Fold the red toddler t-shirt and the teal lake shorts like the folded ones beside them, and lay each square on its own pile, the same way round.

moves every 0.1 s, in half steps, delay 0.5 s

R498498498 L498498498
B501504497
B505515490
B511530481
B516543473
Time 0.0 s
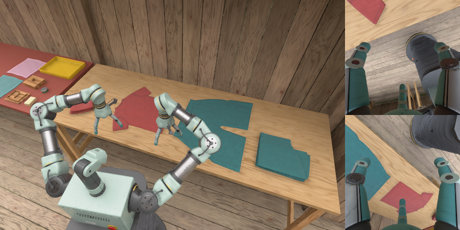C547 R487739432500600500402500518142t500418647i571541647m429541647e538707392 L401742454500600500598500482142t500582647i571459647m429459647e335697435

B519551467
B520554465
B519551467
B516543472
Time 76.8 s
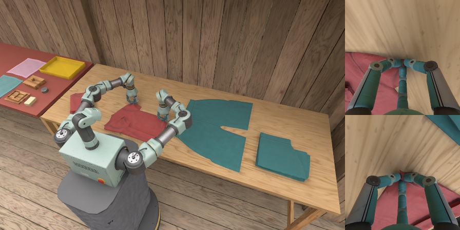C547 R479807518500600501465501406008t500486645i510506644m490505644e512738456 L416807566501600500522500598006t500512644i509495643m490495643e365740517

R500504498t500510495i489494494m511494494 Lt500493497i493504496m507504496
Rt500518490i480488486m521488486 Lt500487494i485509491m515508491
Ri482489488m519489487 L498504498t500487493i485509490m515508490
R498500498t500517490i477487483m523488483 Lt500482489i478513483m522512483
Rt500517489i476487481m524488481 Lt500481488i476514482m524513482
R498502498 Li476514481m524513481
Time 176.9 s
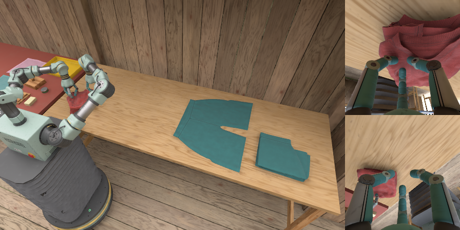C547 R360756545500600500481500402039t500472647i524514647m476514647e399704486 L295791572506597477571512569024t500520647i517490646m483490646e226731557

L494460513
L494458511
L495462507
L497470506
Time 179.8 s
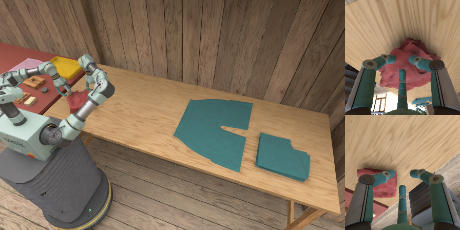C547 R360756545500600500481500402039t500472647i524514647m476514647e399704486 L285789576526596491512506599034t500525647i522488646m479487646e206736553

L500498498
hold
L498498498500500498500t500501500m499500500
L494494497503498496500
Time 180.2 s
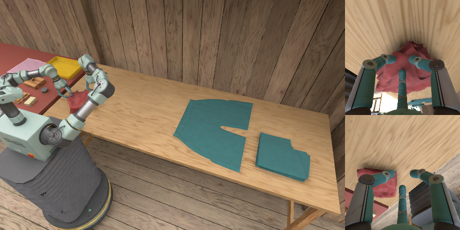C547 R360756545500600500481500402039t500472647i524514647m476514647e399704486 L285793576526596492506507600034t500525647i522488646m479487646e205739552

L491492495503498494500
L489490494505498493500
L487494494505500491500
L489498494506500489500
L491506493506498489500
L493510493507498491500
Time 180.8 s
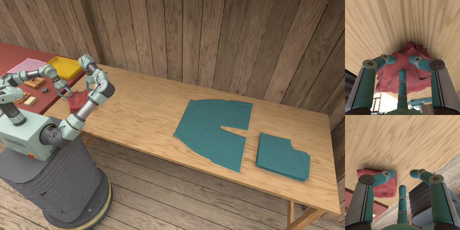C547 R360756545500600500481500402039t500472647i524514647m476514647e399704486 L285793576528596493506506600035t500526647i522488646m478487647e204739552

L495514495507498493500
L497510495
hold
hold
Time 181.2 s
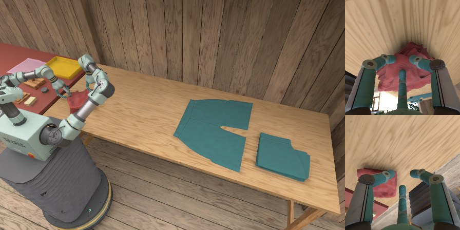C547 R360756545500600500481500402039t500472647i524514647m476514647e399704486 L283793575534594496506502600035t500526647i522488646m478487647e199741550

Lt500499500i499500500m501500500
Lt500495498i494503498m506503498
L502498498t500490496i488507495m512507495
Lt500489496i486508494m514508494
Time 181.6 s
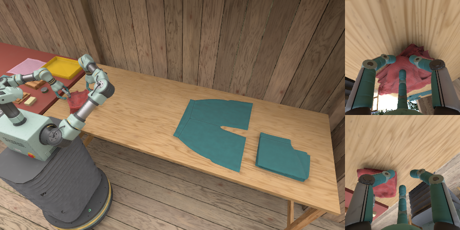C547 R360756545500600500481500402039t500472647i524514647m476514647e399704486 L282795575537593500504498600035t500526647i522488646m478487647e195744548

Lt500490496i488507494m513507494
Lt500491497i489506495m511506495
Lt500493498
L502498498i496502499m504503499
Lt500497499i495502498m505502498
L502500498t500497500i495502499m505502499
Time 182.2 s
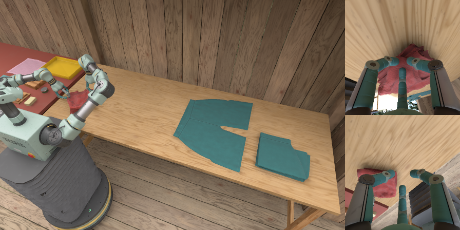C547 R360756545500600500481500402039t500472647i524514647m476514647e399704486 L282795575537593500504499600015t500517643i513493643m487493643e195744548

Lt500498500i497501499m503501499
Lt500493497i491504495m509504495
L502498498t500493497i491504495m509504495
Lt500489495i486507491m514508491
L502498498t500489495i486508491m515508491
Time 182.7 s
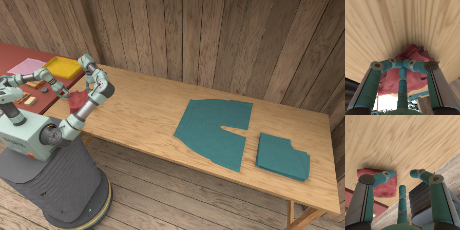C547 R360756545500600500481500402039t500472647i524514647m476514647e399704486 L283795575537593500504499600000t500510642i506497640m494497641e195744548

hold
L503498496t500485490i480511485m520511485
Lt500484490i480510485
L502500498t500481488i477512481m523512481
Lt500481487i476513480m524513480
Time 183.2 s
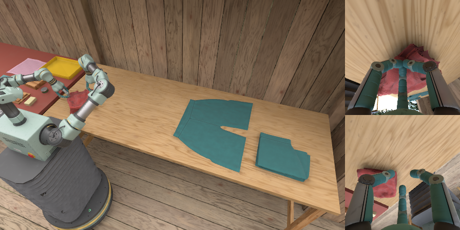C547 R360756545500600500481500402039t500472647i524514647m476514647e399704486 L283796575537593500504499600000t500508642i506498641m494498641e196744548

L502500498t500481487
Lt500481487
Lm524513479
hold
hold
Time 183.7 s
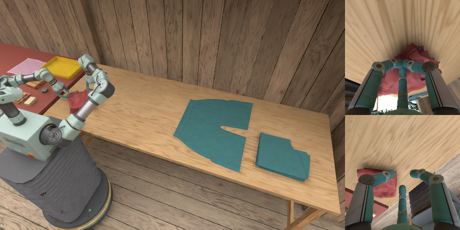C547 R360756545500600500481500402039t500472647i524514647m476514647e399704486 L283796575537593500504498600000t500507643i505498641m495498642e196744548

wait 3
L496492497503502496500t500483489i478512483m522512482
L491486495507504493500t500494496i490505494m510505494
L485482494510506487500t500508502i506495502m494495502
R499496496 L481480493512508486500t500511503i511493504m489493504
L481480493512508484500t500514503i514491504m486491504
L483484493512508484500t500508502i509495503m491495503
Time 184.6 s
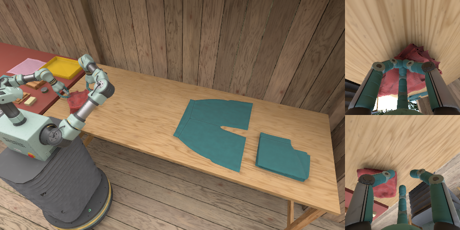C547 R360756545500600500481500402039t500472647i524514647m476514647e399704486 L283796575537593500505498600000t500507643i505498642m495498642e196744549

L487488494512508484500t500509501i509495502m491495502
L491494495512508486500t500504501i504497501m496497501
L496496497514506486500t500505500i505497500m495497500
L499502496514506488500m497498500
